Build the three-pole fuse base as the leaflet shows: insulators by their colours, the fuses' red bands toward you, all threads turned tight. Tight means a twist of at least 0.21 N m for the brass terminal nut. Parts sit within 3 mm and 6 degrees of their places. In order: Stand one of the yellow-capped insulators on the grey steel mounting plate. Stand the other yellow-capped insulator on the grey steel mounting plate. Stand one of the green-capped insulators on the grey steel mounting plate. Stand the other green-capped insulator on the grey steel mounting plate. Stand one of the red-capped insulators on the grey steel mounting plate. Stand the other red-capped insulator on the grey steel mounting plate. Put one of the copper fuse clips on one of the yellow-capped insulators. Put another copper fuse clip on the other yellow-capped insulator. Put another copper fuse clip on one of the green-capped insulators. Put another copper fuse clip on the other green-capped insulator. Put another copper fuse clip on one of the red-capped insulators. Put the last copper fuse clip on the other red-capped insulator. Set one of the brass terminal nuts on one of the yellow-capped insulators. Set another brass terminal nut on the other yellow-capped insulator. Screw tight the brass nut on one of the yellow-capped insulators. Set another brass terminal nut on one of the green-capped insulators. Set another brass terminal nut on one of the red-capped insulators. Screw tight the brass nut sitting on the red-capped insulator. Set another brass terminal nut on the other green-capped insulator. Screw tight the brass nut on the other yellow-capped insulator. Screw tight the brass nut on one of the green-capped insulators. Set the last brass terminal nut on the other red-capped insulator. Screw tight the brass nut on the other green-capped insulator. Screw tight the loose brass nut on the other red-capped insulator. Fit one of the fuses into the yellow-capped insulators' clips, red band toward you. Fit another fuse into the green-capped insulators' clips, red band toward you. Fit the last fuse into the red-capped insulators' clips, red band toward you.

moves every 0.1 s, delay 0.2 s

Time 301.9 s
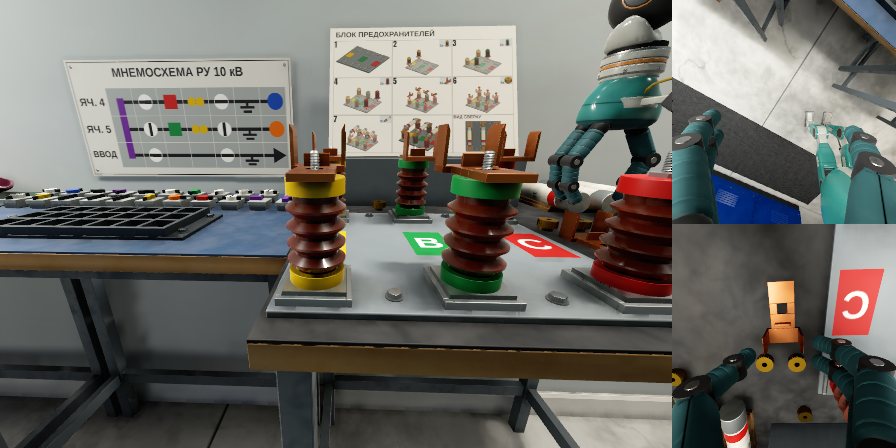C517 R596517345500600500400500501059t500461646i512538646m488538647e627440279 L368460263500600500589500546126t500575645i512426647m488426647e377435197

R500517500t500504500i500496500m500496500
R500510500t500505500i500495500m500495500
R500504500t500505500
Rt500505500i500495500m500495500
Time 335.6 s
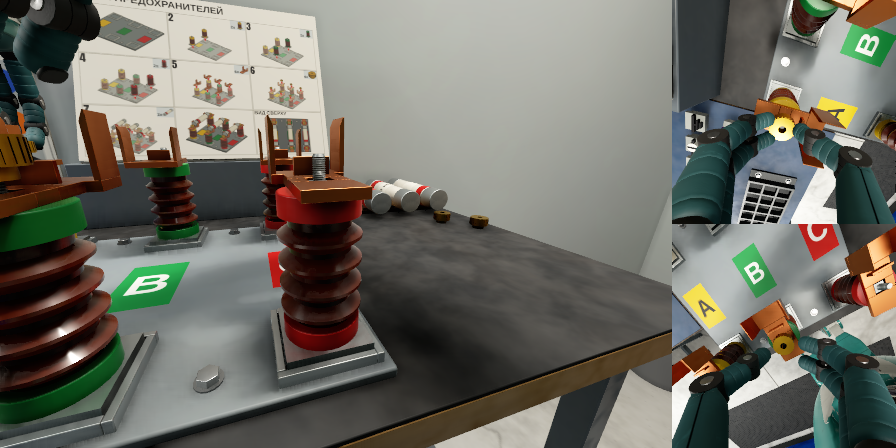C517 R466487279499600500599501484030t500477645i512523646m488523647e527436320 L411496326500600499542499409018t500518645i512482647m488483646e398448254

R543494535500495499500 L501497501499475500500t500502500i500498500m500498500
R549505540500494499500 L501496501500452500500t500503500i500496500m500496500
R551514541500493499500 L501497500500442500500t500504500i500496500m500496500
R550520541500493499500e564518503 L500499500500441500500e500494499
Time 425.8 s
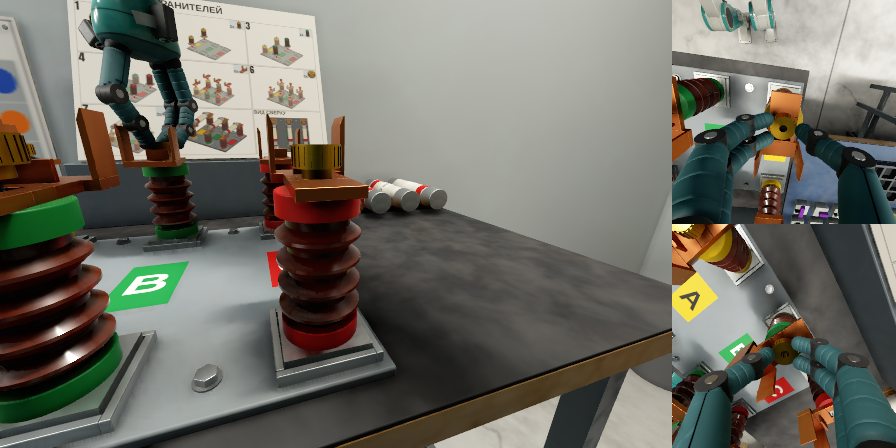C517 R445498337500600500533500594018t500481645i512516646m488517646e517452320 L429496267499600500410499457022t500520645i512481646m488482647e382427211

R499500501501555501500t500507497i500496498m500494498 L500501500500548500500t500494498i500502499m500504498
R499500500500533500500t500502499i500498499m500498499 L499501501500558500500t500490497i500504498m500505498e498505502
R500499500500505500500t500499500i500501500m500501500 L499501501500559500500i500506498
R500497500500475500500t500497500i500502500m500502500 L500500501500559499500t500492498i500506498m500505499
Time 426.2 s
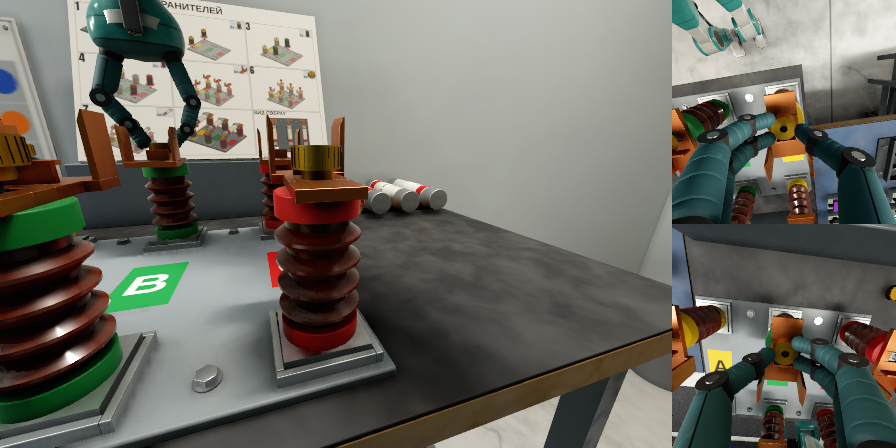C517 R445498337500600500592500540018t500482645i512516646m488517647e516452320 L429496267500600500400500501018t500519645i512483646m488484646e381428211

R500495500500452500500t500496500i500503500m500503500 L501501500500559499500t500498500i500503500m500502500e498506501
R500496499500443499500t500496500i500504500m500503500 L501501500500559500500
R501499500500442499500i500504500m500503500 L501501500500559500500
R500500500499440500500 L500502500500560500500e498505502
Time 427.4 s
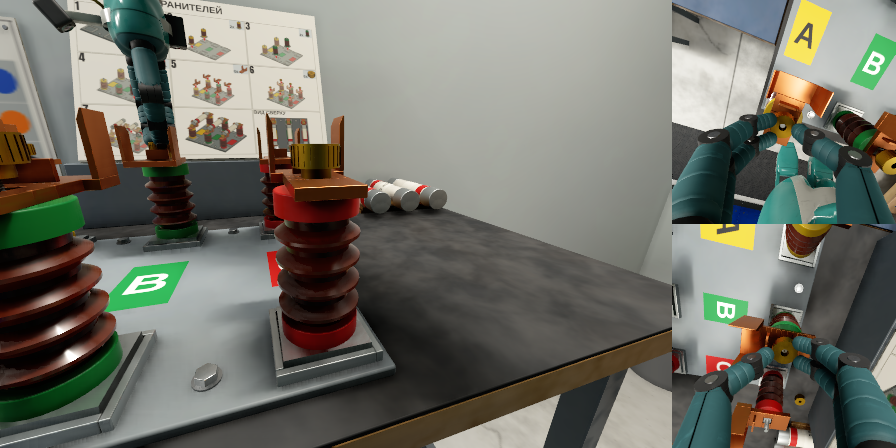C517 R445497337500600500451500587019t500481645i512517647m488517647e516452320 L430496268500600500586500551014t500516645i512484645m488486646e378435213

R499501501501559500500t500506498m500494499 L499496501500457500500t500504500i500496500m500496500e502493497
R499500501501560501500t500506498 L499497501500447500500t500504500i500495500m500495500e503491497
R499500501501560501500t500508498m500494498 L500499501500446500500t500504501m500495501
R499501501500559500500i500495498m500492497 L500500500500447500500
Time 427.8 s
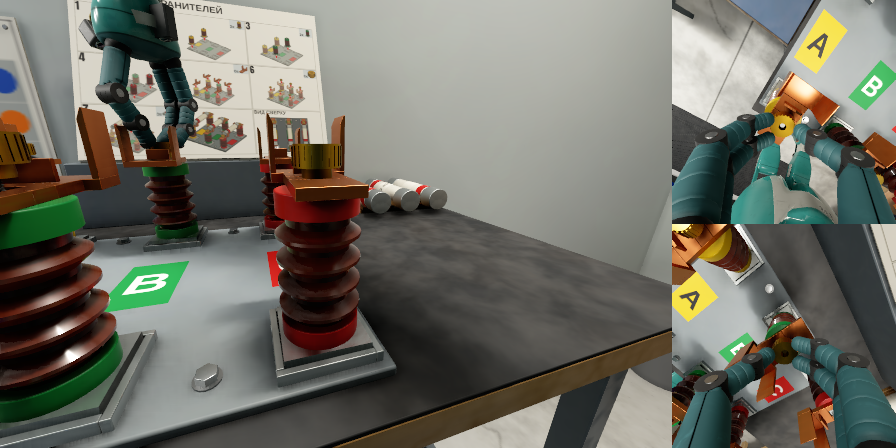C517 R445497337500600500534500594017t500482645i512516646m488516647e516452320 L430495268500600500559500581020t500519645i512481646m488483646e379434213

R499502501500555500500t500504499i500498500m500495499 L499500500500447501500t500502501e502494498
R499501500500533500500t500501500i500499500m500498500 L499500500500447501500m500498500
R500500500500505500500t500498500i500501500m500501500 L500500501500447500500t500501500
R500498500500474500500t500497500i500502500m500502500 L499500500500447500500e502495498
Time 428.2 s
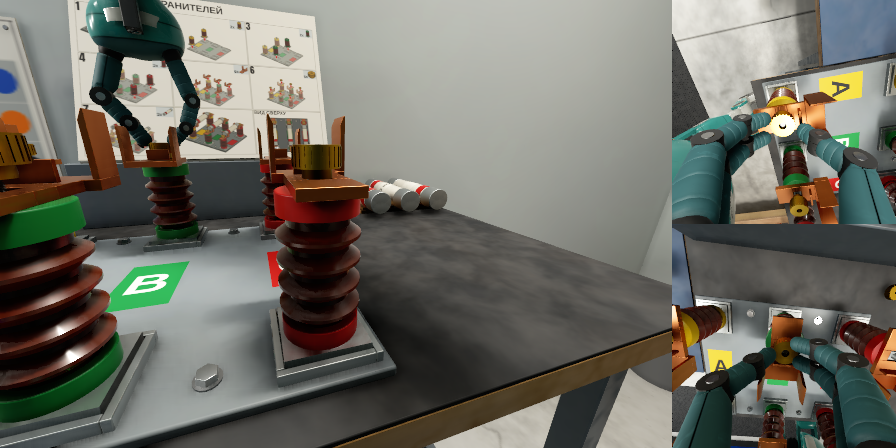C517 R445497337500600500592500540016t500483645i512515646m488517647e516452320 L429495268500600501482499598027t500522646i512478646m488479647e380432212

R500496500500452500500t500496500i500504500m500503500 L499501500500447500500t500495500i500503501m500504500
R500497500500443500500t500496500i500504500m500503500 L500503499500447500500i500504501m500505500
R500499500499441499500t500498500i500504500m500504500 L500506499499451500500t500495500e502495500
R501500500499441499500t500498500i500503500 L500504500500471500500t500496500i500505500m500505500
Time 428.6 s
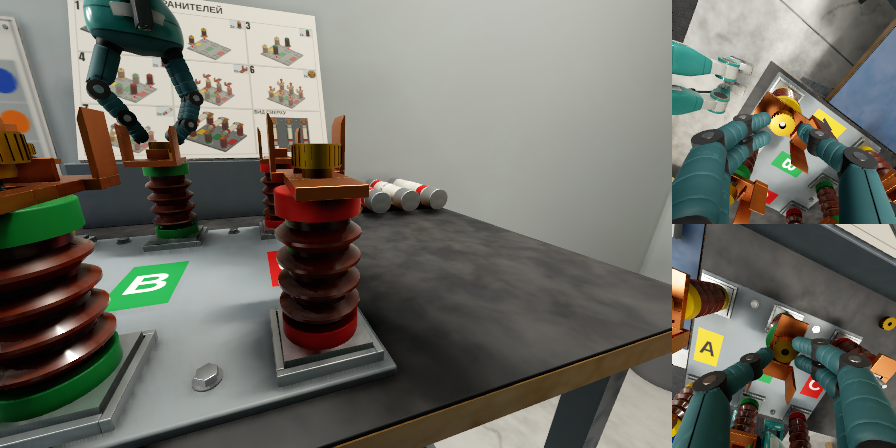C517 R445496337499600500565500576022t500480645i512517646m488519647e516451320 L429495268500600501417500556025t500521646i512479647m488479647e380430211

R501501500500440500500t500503500i500498501m500494499 L500502500500496500500t500497499i500502499m500501500
R501504500500441500500t500504500m500494499 L500501500500524500500t500494498i500503498m500503499
R500505500499445500500 L500501500500544500500m500502499
R500504500500467500500t500504500i500496500m500497500 L501501500500553500500e499504502
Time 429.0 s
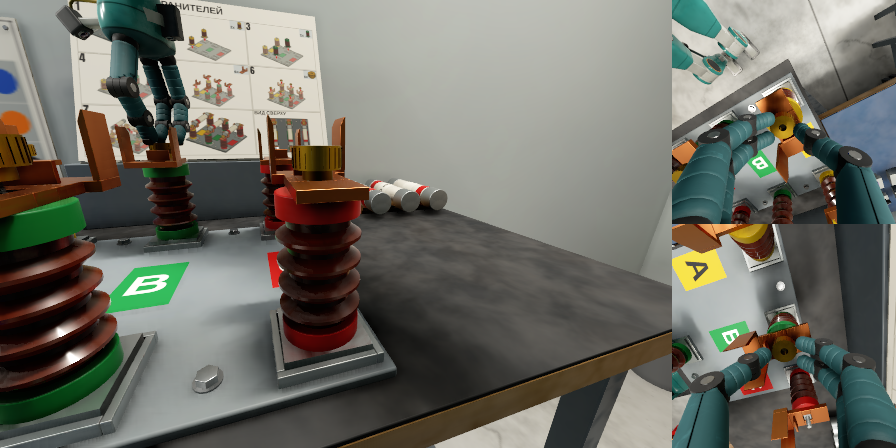C517 R445497337500600500481500598024t500479645i512520646m488520647e516452320 L429496268500600501405500531019t500519646i512482647m488483647e381429211

R500502500500495500500t500502499i500498499m500498499 L501501500499555500500i500505499m500502499
R500501500500526500500t500504499i500497499m500496499 L501502500499555499500t500496499
R499501500500548500500t500505498m500495498 L500502500500556499500i500503500m500502500
R499501500500558500500t500507498i500496499m500494498 L500502500500556500500e498504501
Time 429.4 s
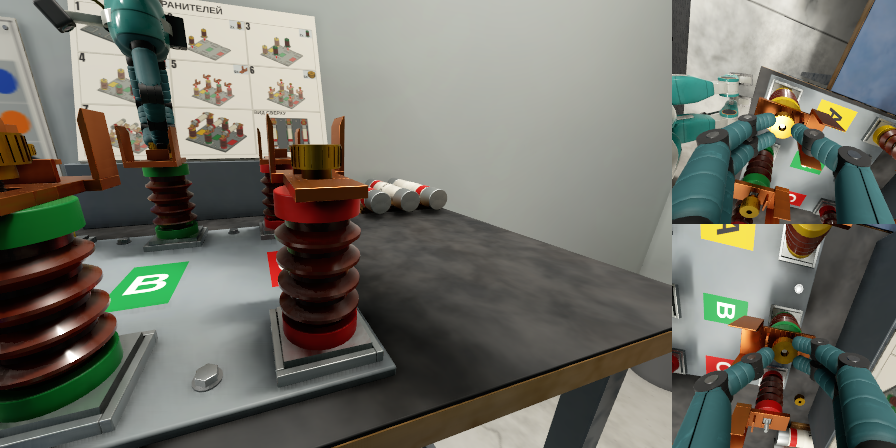C517 R445497337500600499451500587018t500481645i512517646m488517647e517452320 L429496268500600500453499588015t500516645i512484646m488484646e380430212

R499501500500559500500i500495498m500493498 L500503500500555500500i500504499
R499501501501560500500t500508497 L501503500500555499500t500497499
R499501501501560500500t500505499i500496499m500494499 L500502500500552499500m500502499e498506501
R499501501501559501500t500506498 L498502500500533500500t500501500i500502500m500499500
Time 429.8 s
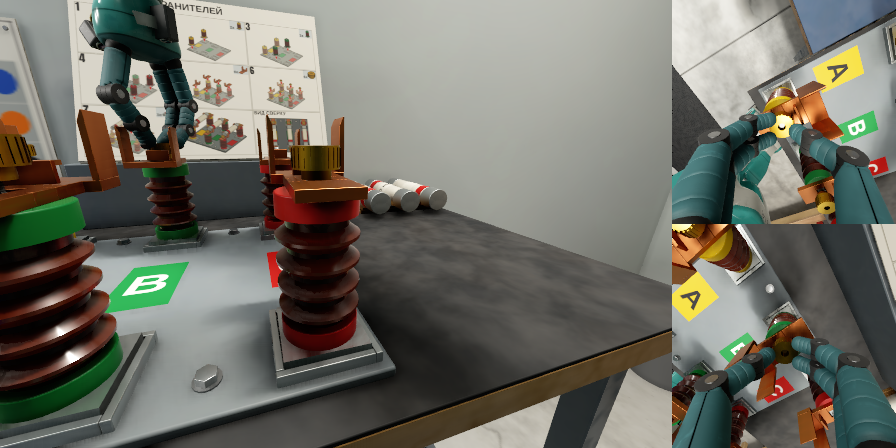C517 R445498337500600499533501594017t500482645i512516646m488516646e516452320 L430496268500600501531499595012t500514644i512484646m488485646e379433213

R499501501500555501500t500505498i500497499m500495498 L499502501500513500500t500507502i500497501m500495501
R499500501500533500500t500502499i500499499m500498499 Lt500510502i500494501m500492501
R499500501500509500500t500499500i500501500m500501500 Lt500511502i500493501m500492501
Rt500497500i500502500m500502500 L499501500i500494501m500494501
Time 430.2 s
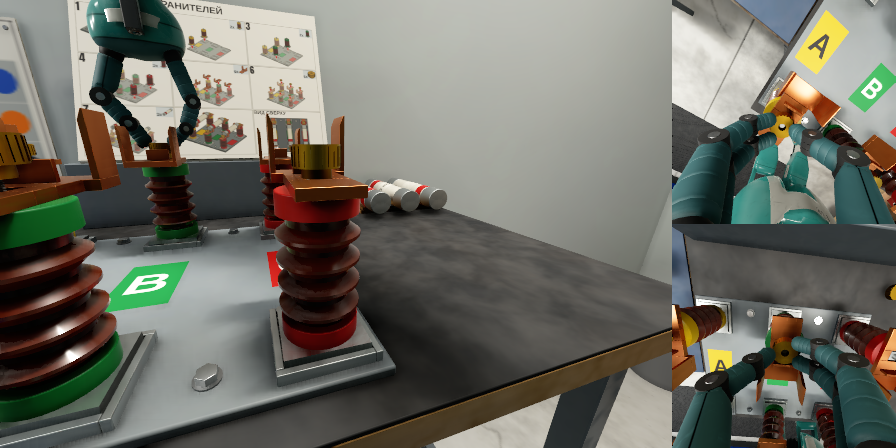C517 R445497337499600500592501540016t500482645i512516646m488516646e517452320 L430496268501600501565499576015t500515644i512483646m488484646e379434213

Rt500496500i500504500m500503500 Lt500503500m500497500
Rt500496500 L500499500i500499500m500499500
Rt500498500m500502500
hold
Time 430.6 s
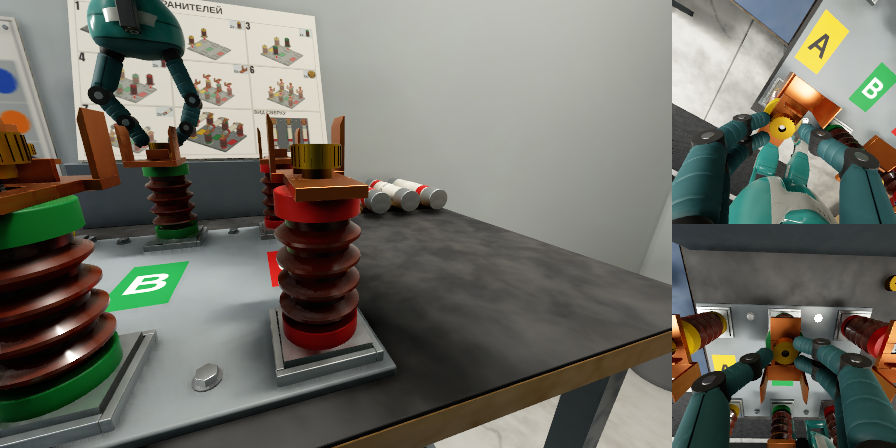C517 R445497337499600500592501538022t500479645i512518646m488519647e516452320 L430496268501600500566499576030t500524646i512477647m488477647e379434213

hold
R500497499500475500500
R500495499500450499500
R501496500500442499500i500501500m500501500
R501499500499441499500t500499501m500502500
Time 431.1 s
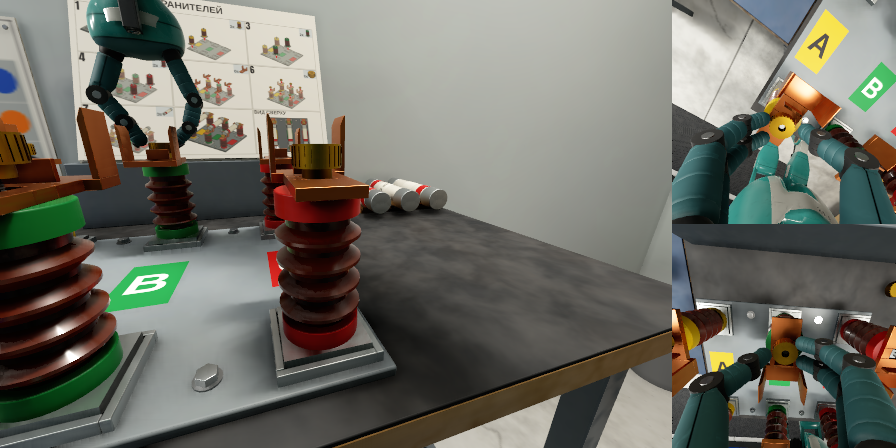C517 R445497337499600500586501552025t500478645i512520646m488520647e516452320 L430496268501600500566499575029t500524645i512477647m488477647e379434213

R501501500499441500500i500502501
R500501500499440500500t500503501i500497501m500495500
R500503500500441500500t500505500
R500505500500446500500t500505500i500495500
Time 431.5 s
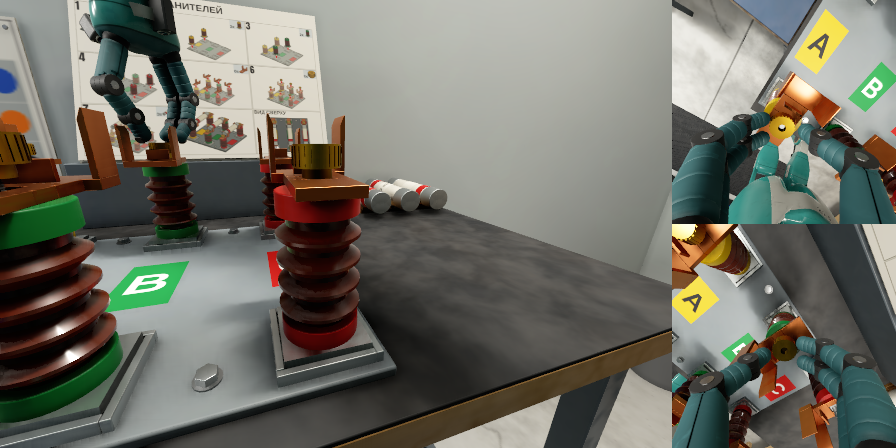C517 R445496337500600499514501599027t500477645i512521646m488522647e516451320 L430496268501600500566499575029t500524645i512477647m488477647e379434213

R501505501500468500500t500502500i500499500m500499500
R500502500500495500500t500505499i500497499m500497499
R499501500500525500500t500506498i500496499
R499501500500548500500t500508497i500495498m500495498
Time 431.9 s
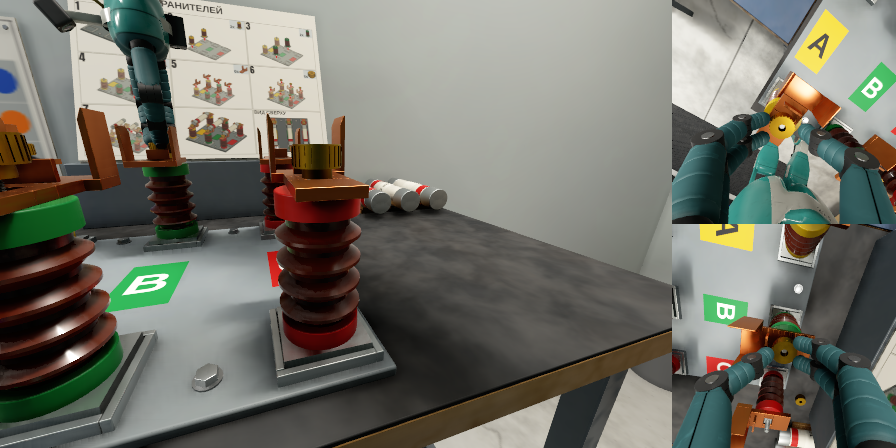C517 R445497337500600500445500584020t500481646i512518647m488517647e517452320 L430496268501600500566499575029t500524645i512477647m488477647e379434213

R499501500500557500500t500508497i500495498m500494498
R499501501501559500500t500509497m500493498
R499501501501560500500
R499501501501559501500
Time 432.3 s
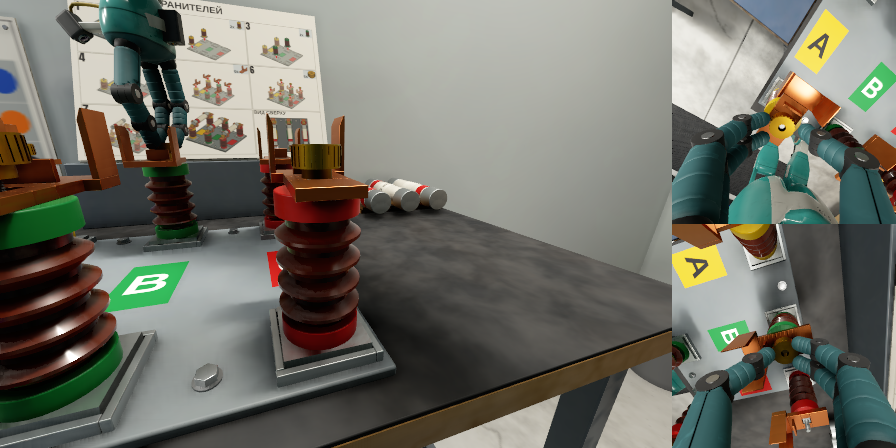C517 R445497337500600499501501600017t500482645i512516646m488516646e516452320 L430496268501600500566499575029t500524645i512477647m488477647e379434213

R499501501500559501500
R499501501500555500500t500506498i500497499m500495498
R499500501500532500500t500502500i500499500m500498500
R500500501500505500500t500499500i500501500m500501500
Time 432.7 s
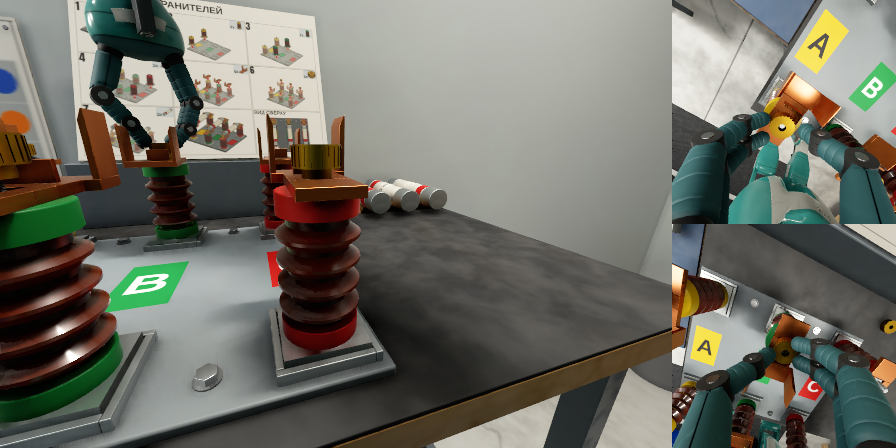C517 R445497337499600500579501562016t500483645i512516646m488516646e516452320 L430496268501600500566499575029t500524645i512477647m488477647e379434213

R500498500500475500500t500497500i500502500m500502500
R500496500500452500500t500496500i500504500m500503500
R500496500500443500500t500496500i500504500m500504500
R501498500500442499500t500496500
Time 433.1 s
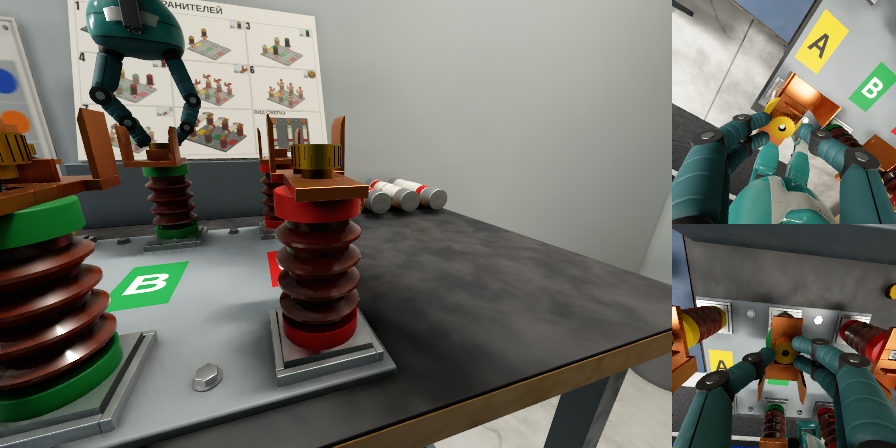C517 R445497337500600500585500552019t500482645i512517646m488518647e516452320 L430496268501600500566499575029t500524645i512477647m488477647e379434213

R501500499500441499500i500503501
R500501499499440500500t500505500i500497501m500495500
R501504500499440500500t500505500
R501506501500445499500t500505500i500495500
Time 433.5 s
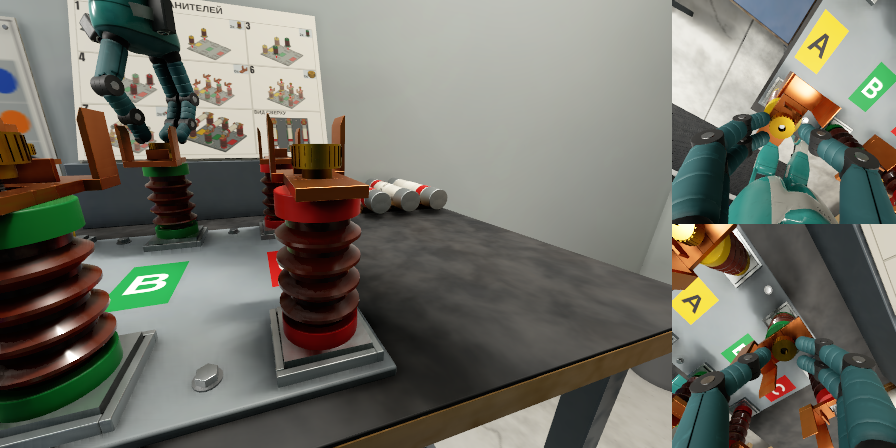C517 R445496337500600500515500599027t500477645i512520646m488522647e516451320 L430496268501600500566499575029t500524645i512477647m488477647e379434213

R500504501500468499500i500498499m500498499
R500502500500495500500t500505498i500496498m500496498
R499501500500525501500t500506498
R499501500500548501500m500496499
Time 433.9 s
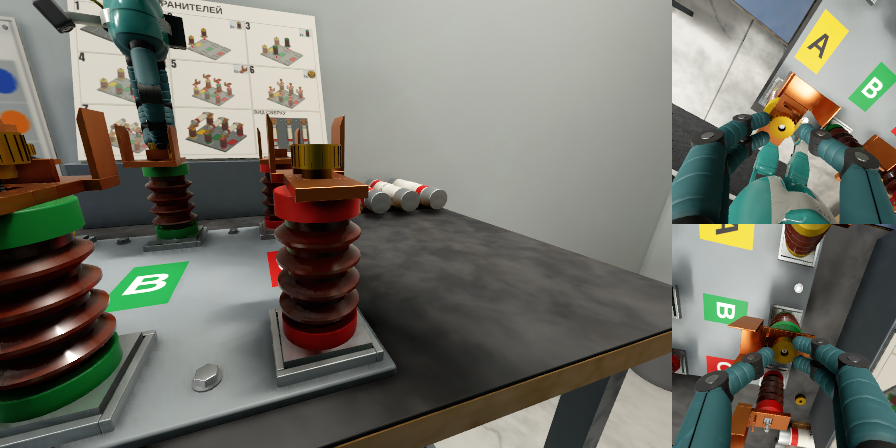C517 R445497337500600500445501584019t500481646i512517647m488517647e516452320 L430496268501600500566499575029t500524645i512477647m488477647e379434213

R499501500500558500500i500497500
R499501501501559500500
R499501501501559500500
R499501501500560501500
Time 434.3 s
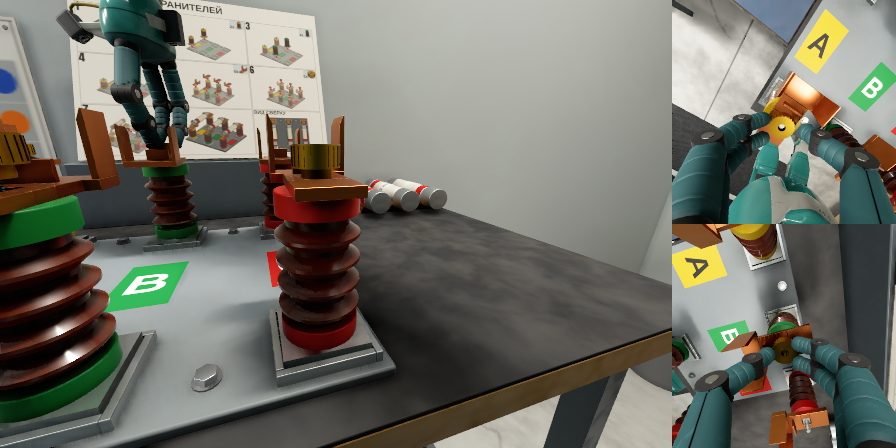C517 R445497337500600499501501600017t500482645i512516646m488516646e516452320 L430496268501600500566499575029t500524645i512477647m488477647e379434213

R499501501500559501500
R499501501500555500500t500504499i500498499m500497499
R499501500500533500500t500501500i500499500m500499500
R500500500500505500500t500499500i500501500m500501500
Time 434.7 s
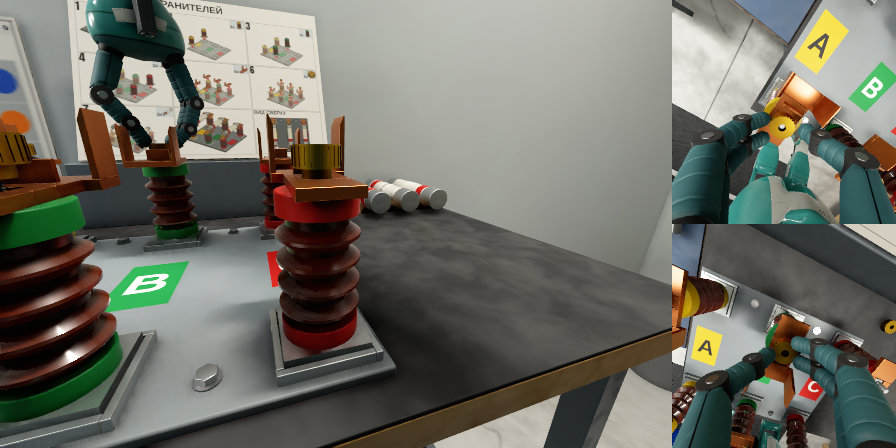C517 R445497337499600500578501562017t500482645i512516646m488517646e517452320 L430496268501600500566499575029t500524645i512477647m488477647e379434213

R500497500500475500500t500497500i500502500m500502500
R500495500500452499500t500496500i500504500m500503500
R500496499500442499500t500496500i500504500m500504500
R501499499500441500500i500505500
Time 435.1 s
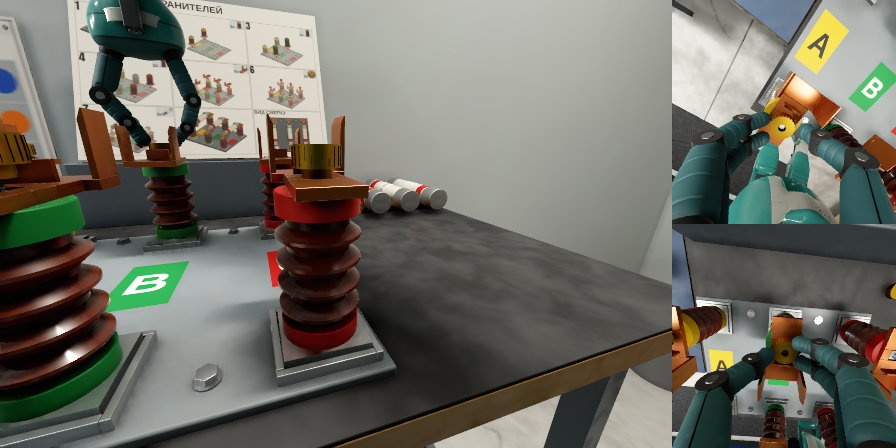C517 R445497337499600500585501552019t500481645i512517647m488518647e516452320 L430496268501600500566499575029t500524645i512477647m488477647e379434213

R501500500499441500500t500498500
R501501501499441499500t500504500i500496500m500495500
R500504500500441500500i500495500
R500506500500445500500
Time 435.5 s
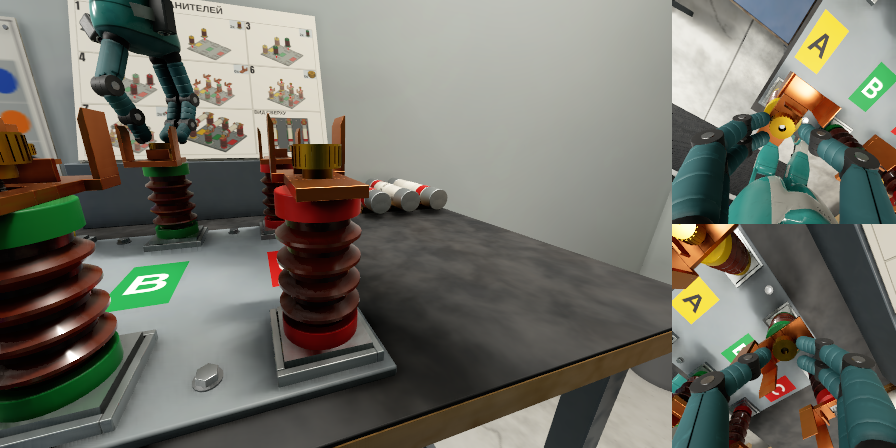C517 R445496337500600499514501599027t500478645i512522646m488522647e516451320 L430496268501600500566499575029t500524645i512477647m488477647e379434213

R501504501500467500500t500501500i500499500m500499500
R500501500500495500500t500504499i500498499m500497499
R499501500500525500500t500506498i500497499
R499501500500548500500i500496499m500496499
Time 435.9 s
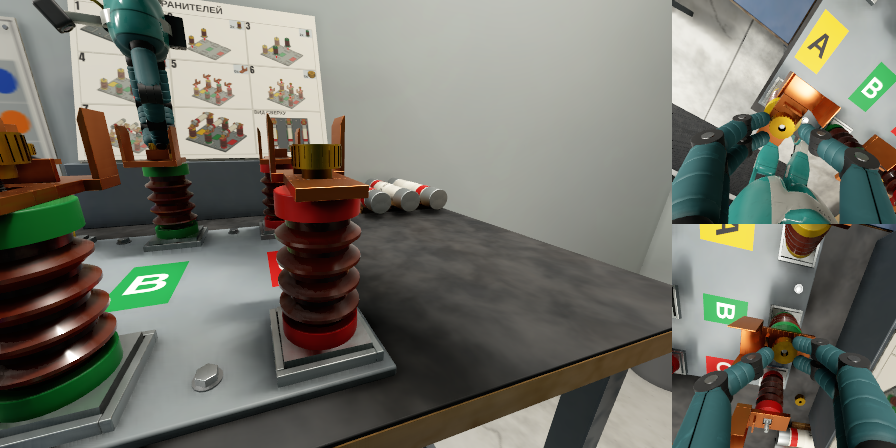C517 R445497337500600500445500584019t500481645i512517647m488517647e517453320 L430496268501600500566499575029t500524645i512477647m488477647e379434213

R499501500500558500500
R499501501501559500500m500496499
R499501501501559500500
R499501501501560501500
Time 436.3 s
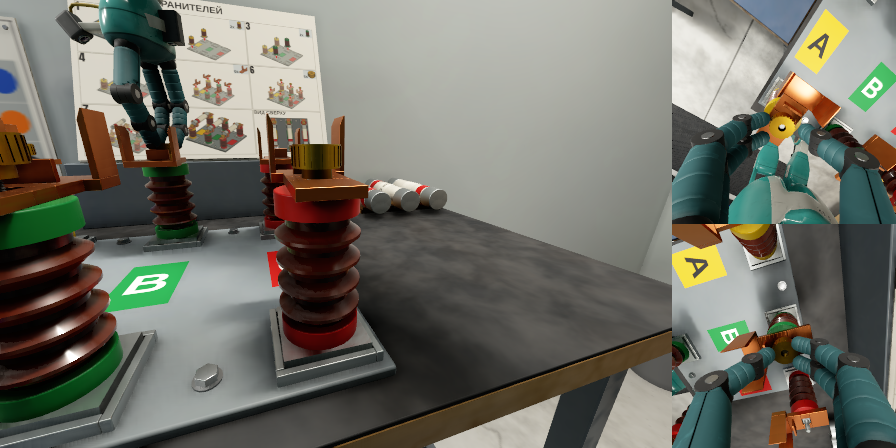C517 R445498337500600499501501600017t500482645i512516646m488517646e516452320 L430496268501600500566499575029t500524645i512477647m488477647e379434213

R499501501500559501500i500498499
R499501501500555501500t500503499m500497499
R499500500500533500500t500501500i500499500m500499500
R500499500500505500500t500499500i500501500m500501500
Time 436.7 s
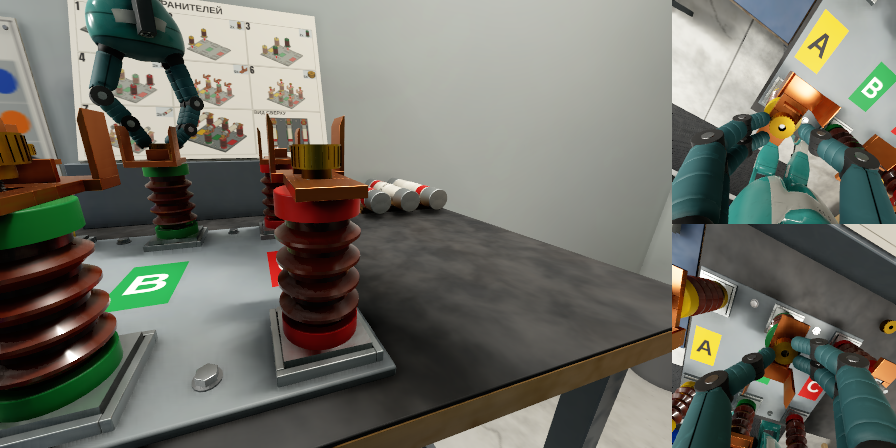C517 R445498337499600500578501562017t500482645i512516646m488517647e516452320 L430496268501600500566499575029t500524645i512477647m488477647e379434213

R500497500500475500500t500497500i500503500m500502500
R500495500500452500500t500496500i500504500m500503500
R500496499500442499500i500504500m500503500
R501499499500441499500t500497500i500504500m500503500
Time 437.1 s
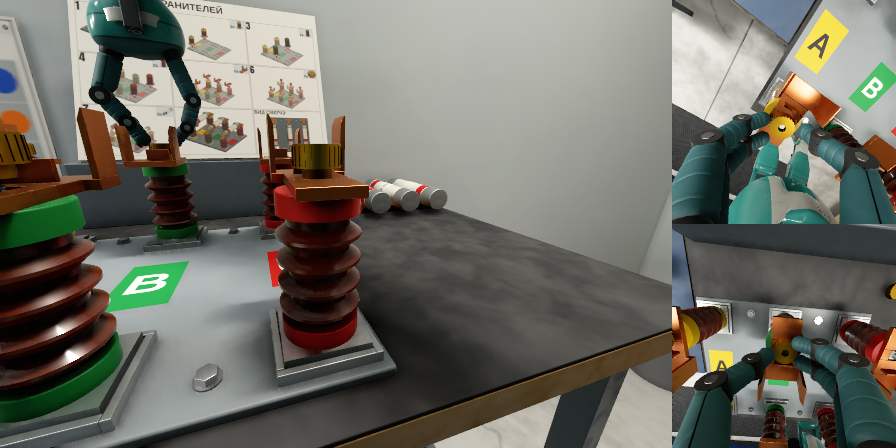C517 R445497337499600500585501552019t500481645i512517646m488518647e516452320 L430496268501600500566499575029t500524645i512477647m488477647e379434213

R501500500499441500500
R501501501499441500500t500503501i500497501m500495500
R501504500500441499500
R500506500500445499500
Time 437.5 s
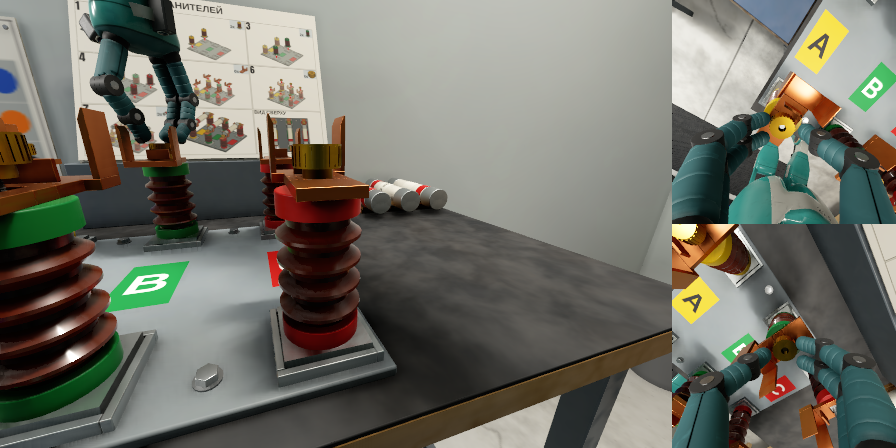C517 R445496337500600499514501599027t500477645i512521646m488521647e516451320 L430496268501600500566499575029t500524645i512477647m488477647e379434213

R500504500500465500500t500501500i500499500m500498500
Rt500505498i500496499m500496499
R500501500500498500500t500507497i500495498m500495498
Rt500507498
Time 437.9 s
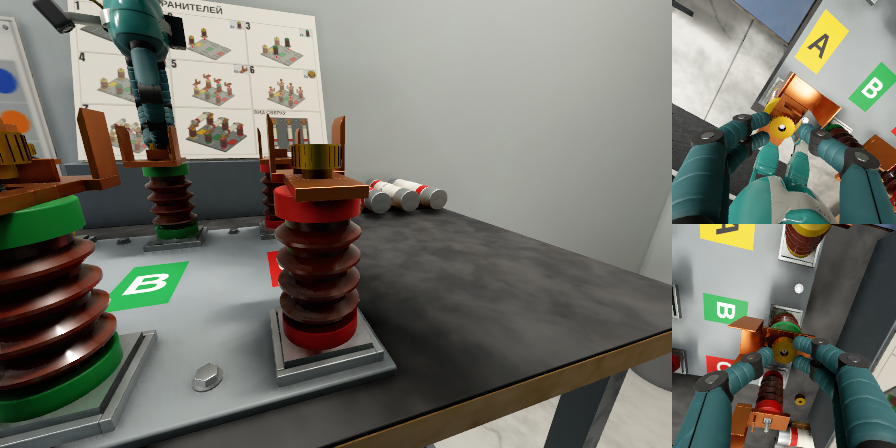C517 R445497337500600500444500583020t500480646i512518647m488517647e516452320 L430496268501600500566499575029t500524645i512477647m488477647e379434213

hold
R500501500500502500500i500497499
R499501500500508500500
R499501500500528500500
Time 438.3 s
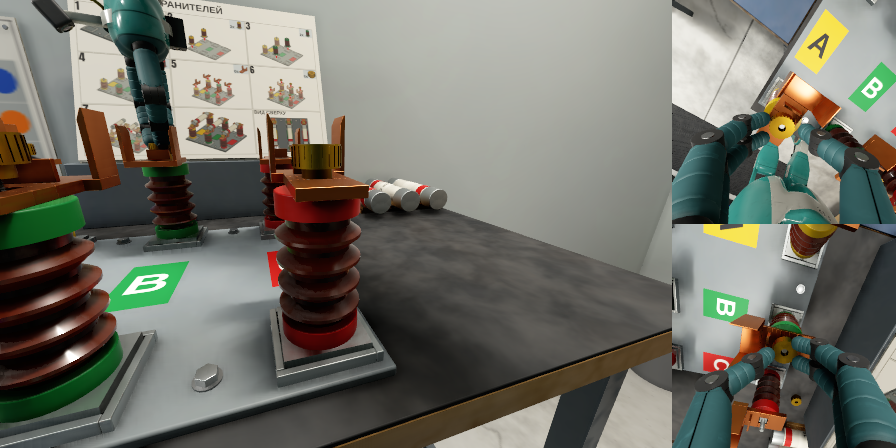C517 R445498337500600500443500582017t500482645i512516646m488516646e516453320 L430496268501600500566499575029t500524645i512477647m488477647e379434213

R499501500500548501500
R499501501501558501500
R499501501500560500500
R499501501500560500500
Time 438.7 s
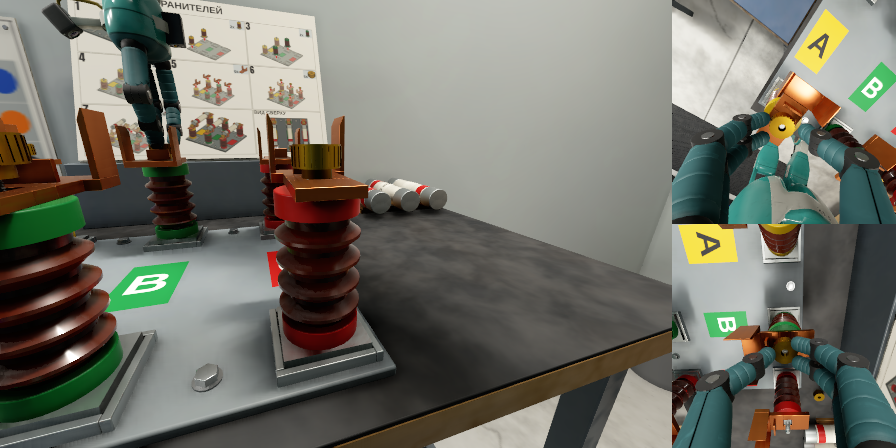C517 R445497337500600499478501598016t500482645i512515646m488516646e516452320 L430496268501600500566499575029t500524645i512477647m488477647e379434213

R500502501501560500500
R500503501501560500500
R500503500500555501500i500499500
R500503501500534500500t500498500i500501500m500499500
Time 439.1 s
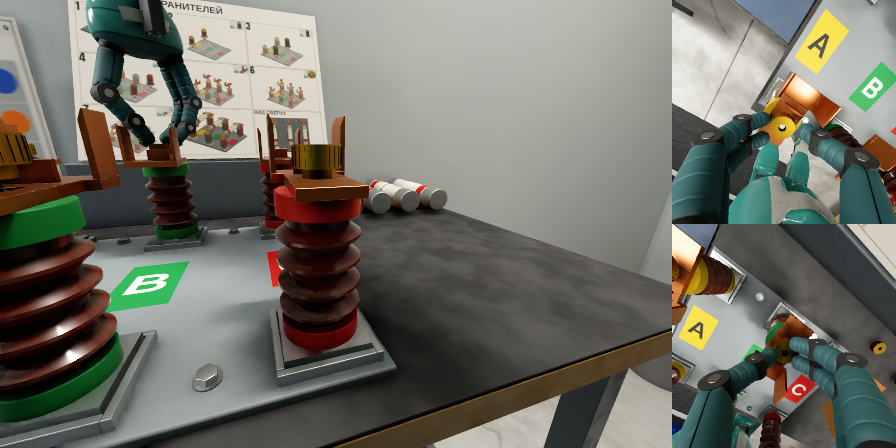C517 R445497337500600500562500578012t500486644i512514645m488515646e516452320 L430496268501600500566499575029t500524645i512477647m488477647e379434213

R500502500500508500500t500493502i500505501m500504501
R500500499500482499500t500489502i500509501m500507501
R500497499499463499500t500489503m500508501
R500497499499456500500t500492501
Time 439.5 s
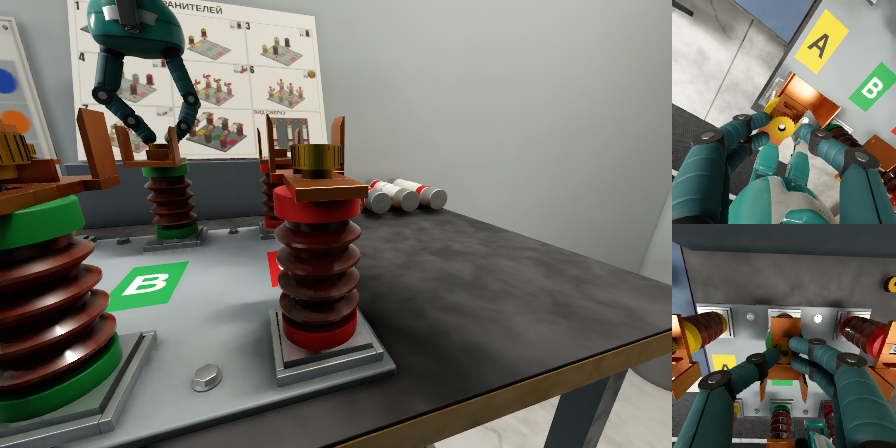C517 R445497337499600500592501539011t500487643i512514646m488515646e517451320 L430496268501600500566499575029t500524645i512477647m488477647e379434213

R500498500500455500500t500497500
R501500500500455500500m500501500
R501501500500455500500t500505500i500496500m500495500
R501504500500455499500i500495500
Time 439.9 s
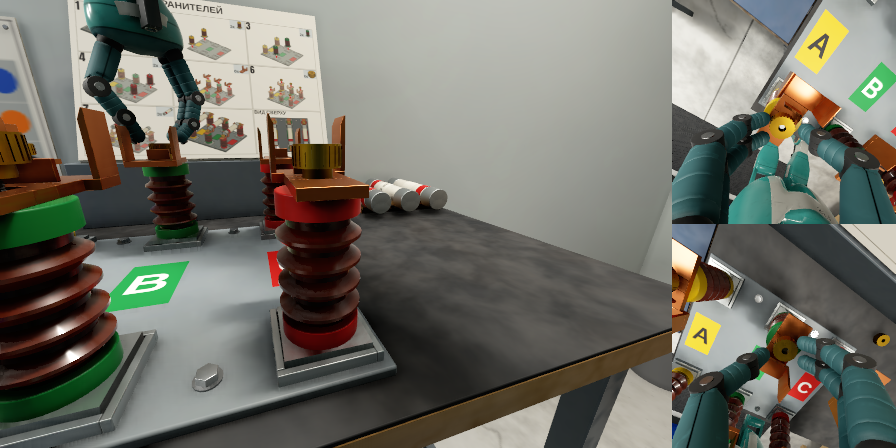C517 R445496337499600500553500585029t500476646i512522647m488522647e516451320 L430496268501600500566499575029t500524645i512477647m488477647e379434213

R500506500500458499500m500494500
R500505500500475500500t500505500i500495500m500495500
R500501500500498500500t500503499i500498499m500497499
R500501501500526500500t500505498i500497499m500496498
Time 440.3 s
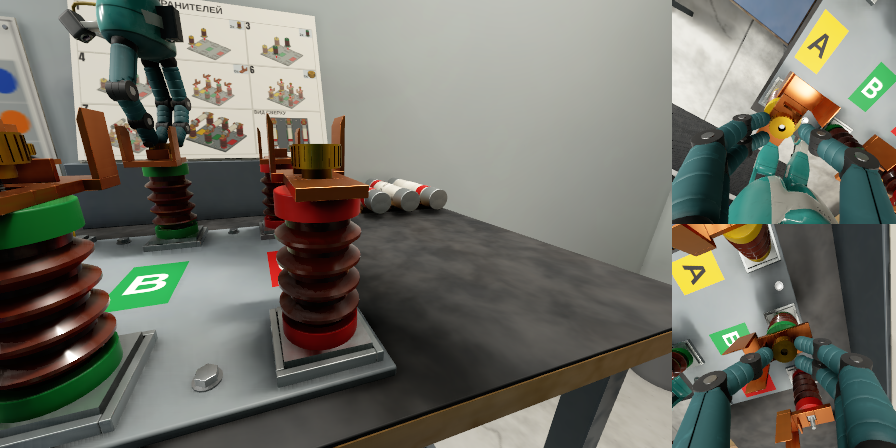C517 R445497337500600500489500599021t500480646i512518647m488518647e516452320 L430496268501600500566499575029t500524645i512477647m488477647e379434213

R499501501500548500500m500495498
R499501501500557501500t500506498i500497499m500495498
R499501501501554501500t500504499m500497499
R500501500500534500500t500501500i500499500m500499500
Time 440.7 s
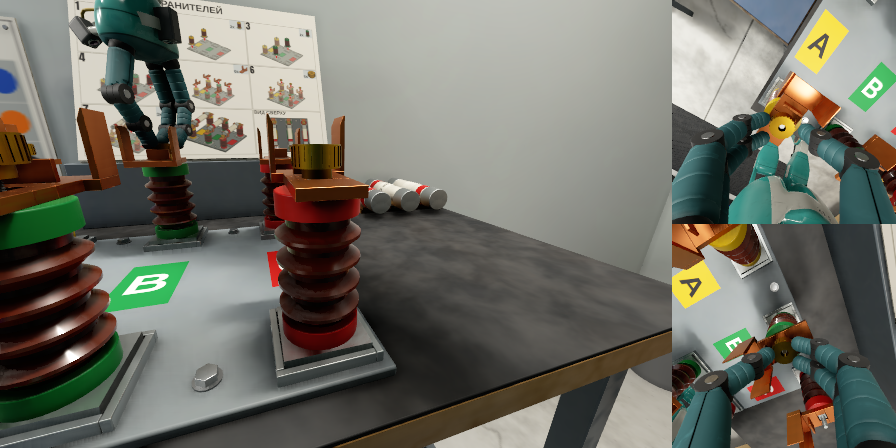C517 R445498337500600499520501598017t500482645i512516646m488516646e516452320 L430496268501600500566499575029t500524645i512477647m488477647e379434213

R500501500500512500500t500497500i500502500m500501500
R500501500500502500500t500496501i500504501m500503501
Rt500494500i500506500m500504500
R500500500
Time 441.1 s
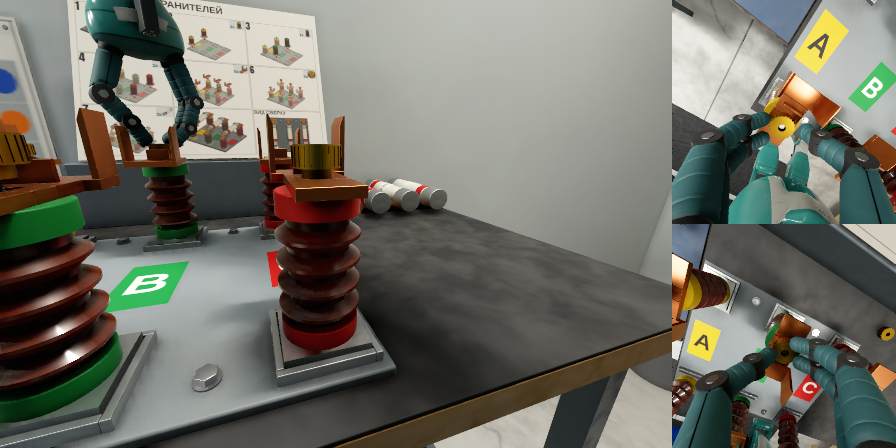C517 R445497337499600500566501575016t500483644i512514645m488517646e516452320 L430496268501600500566499575029t500524645i512477647m488477647e379434213

Ri500503500m500503500
Rt500499501i500502501
Ri500502501m500502500
Ri500502501
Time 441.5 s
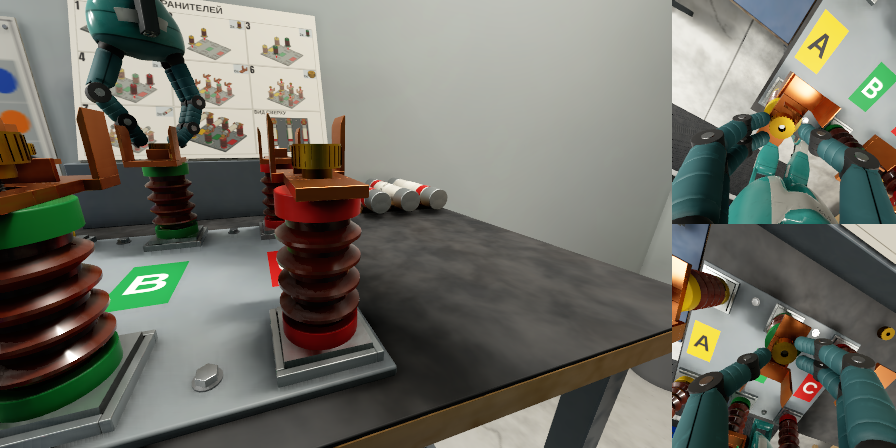C517 R445497337499600500566501575026t500477645i512520646m488521646e516452320 L430496268501600500566499575029t500524645i512477647m488477647e379434213

hold
R500502499t500505500i500495500m500496500 L500502500500501500500t500495500i500505500m500505500
R500504499500501499500i500495500 L500506500499502501500
R500504500500502499500t500505500i500495500 L500506500499503501500t500495500i500506500m500505500
R500502500i500495500m500499500 L500503500500503500500t500495500i500506500m500505500
R500501500500502500500t500506498i500496499m500496499 Lt500499500i500501500m500501500
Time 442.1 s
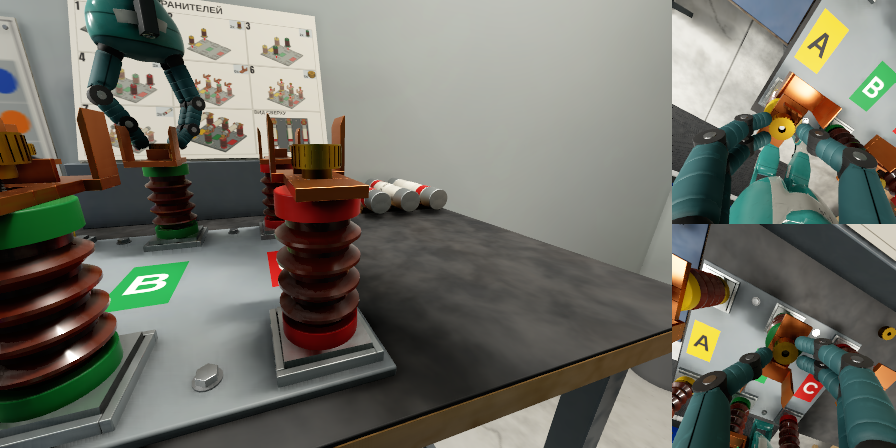C517 R445498337500600500567500575022t500480646i512519647m488520646e516452320 L430497268500600500567500574023t500521645i512480647m488480647e379434214

Rt500518492i500487495m500487495 L500500500500502500500t500489496i500509497m500509497
R500501500500502500500t500527486i500480491m500479491 Lt500478489i500518492m500517493
Rt500522490i500484493m500483494 L500501500500501500500t500470483i500525488m500524489
R500500500500508500500m500483494 L500500500500508500500t500473486i500521491m500521491
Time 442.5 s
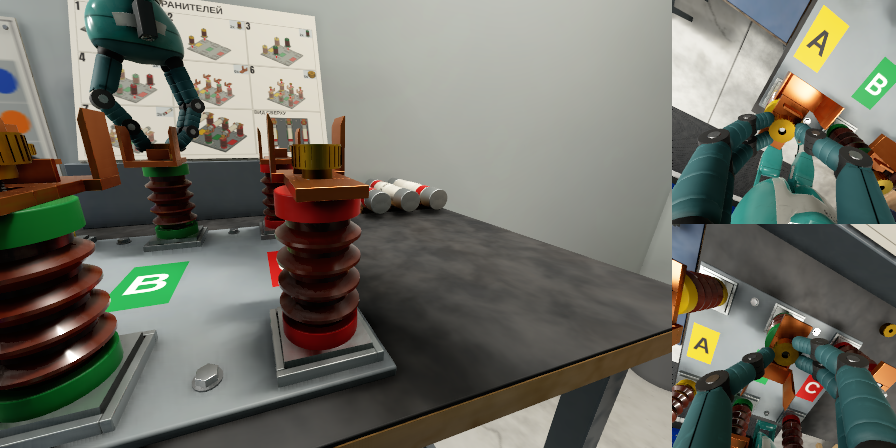C517 R445498337500600500568500573018t500482645i512516647m488519646e516452320 L430498268500600500569500572019t500519646i512482647m488482647e379435214

R500500500500520500500t500521490i500484493 L500499500500520500500t500479490i500517493m500517493
R500500500500527500500t500522490i500483493m500483494 L500499500500527500500t500478490
R500500500500528500500t500525488i500481492m500481493 L500500499500528500500t500475488i500520492m500519492e500499499
R500500500500524500500t500527485i500479490m500479491 L500500500500524500500t500473486i500522491m500522491
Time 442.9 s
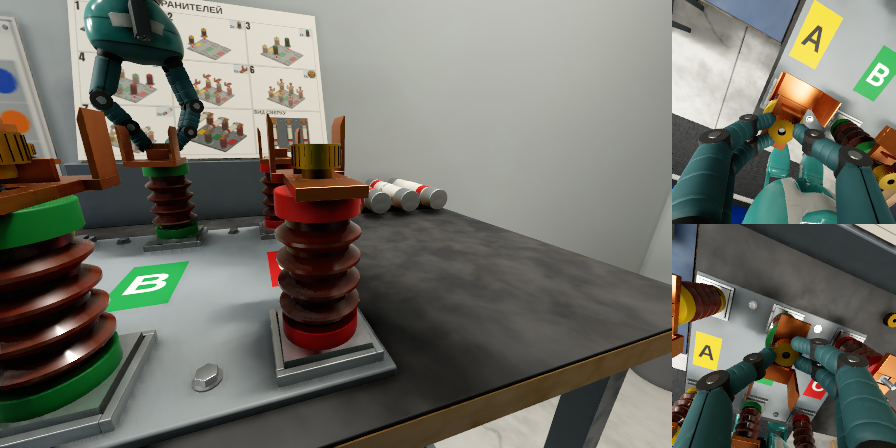C517 R445499337500600500579500562016t500483645i512515646m488517646e516452320 L430498268500600500579500561015t500517644i512484646m488484646e378436214

R500500500500518501500t500529484i500478490m500477490 L500499500500519500500t500471485i500523490m500523490
R500500500500514501500 L500499500500514499500m500522490
R500500500500510500500i500478490 L500500500500510499500t500471484
R500500500500507500500 L499500500501507500500
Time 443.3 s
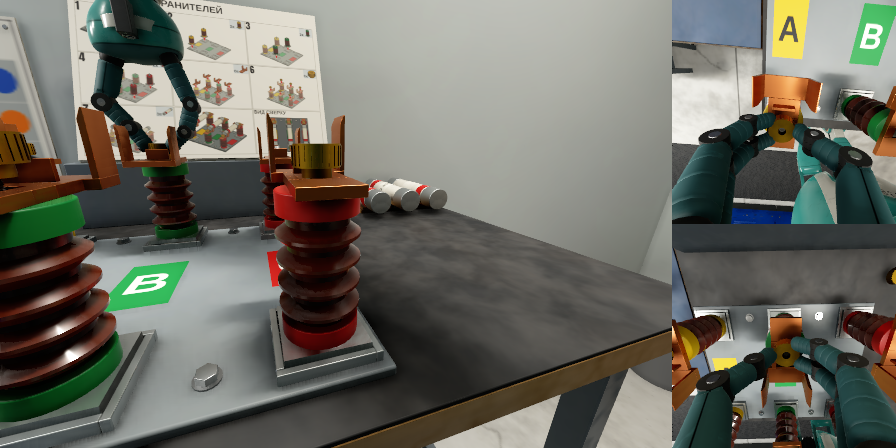C517 R445499337500600500595500531015t500484644i512515646m488517646e516452320 L430498268499600499595501530015t500517645i512484646m488484646e378436214

R500500500500505500500 L499500500501506500500
R500500500500504500500 L500500500500504500500
hold
hold
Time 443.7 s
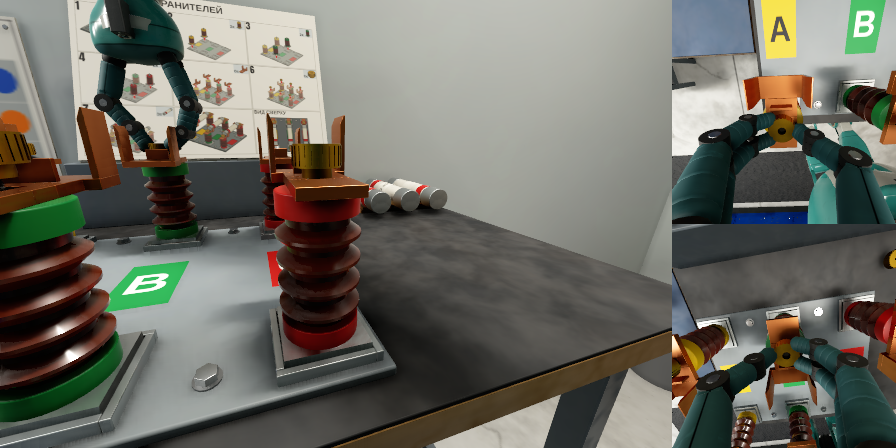C517 R445499337500600500598500520015t500484644i512515646m488517646e516452320 L430498267500600500598500519015t500517644i512484646m488485646e378436214

R500499500t500522489i500483493m500482493 L500499501t500478489i500519492m500516493
Rt500508497i500494498m500494498 Lt500492497i500507498m500506498
Rt500499500i500501500m500501500 Lt500501500i500499500m500499500
Rt500498500i500502500m500502500 L500499500t500502500i500498500m500498500
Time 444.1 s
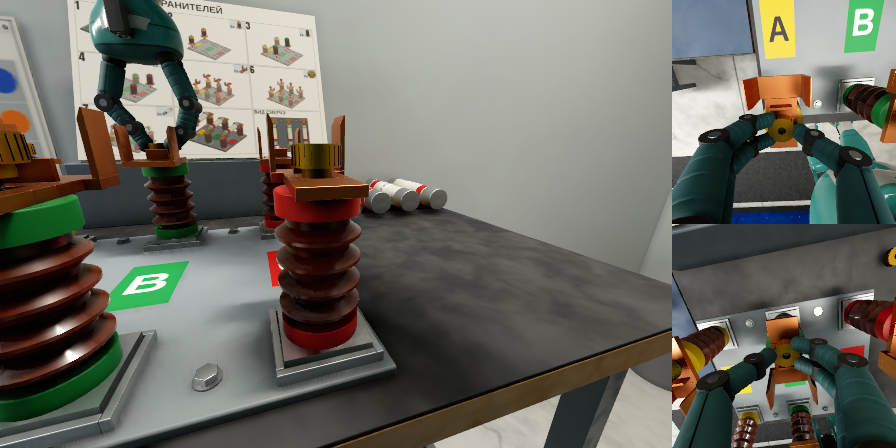C517 R445499337500600500598500519015t500484645i512515646m488518646e516452320 L430498268500600500598500519015t500517645i512483646m488485646e378436214

Rt500497500i500503500m500503500 Lt500503500i500497500m500497500
Ri500503500 Lt500503500i500497500m500497500
Rt500498500m500502500
Rm500501500 Lt500501500m500498500
